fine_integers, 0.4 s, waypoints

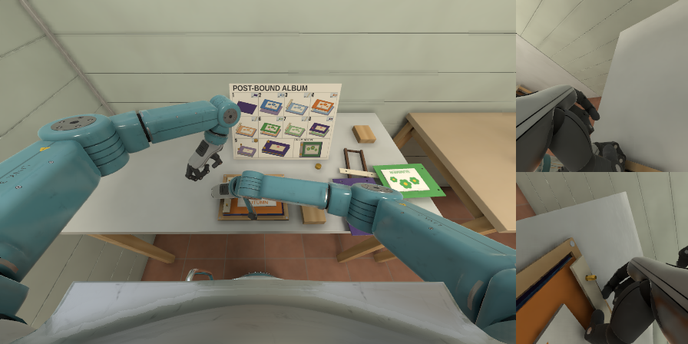R 431 113 855, 45 -4 -89, 3 100 -3, 11, tips 16 27 106, 18 62 108, 7 45 65. L 449 169 961, 1 -3 -100, 70 -71 3, 29, tips 17 -17 107, 16 -77 108, 6 -44 74. Base. Head 0 54. Camera 116 0 1434, 58 0 -81, 0 -100 0
43145,11349,85471,351,26774,-460,1123,1608,2699,10649,1798,6188,10823,657,4456,6498,44861,16864,96135,28791,11840,-26,2861,1650,-1667,10665,1636,-7702,10760,630,-4354,7391,0,0,0,14,9480

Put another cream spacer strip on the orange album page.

43140,11414,85751,358,26776,-463,1307,1610,2600,10658,1798,6288,10824,660,4455,6509,43306,18492,95129,27485,14915,-25,2907,1639,-1589,10697,1633,-7708,10755,632,-4370,7271,-1,-9,-2,19,9480
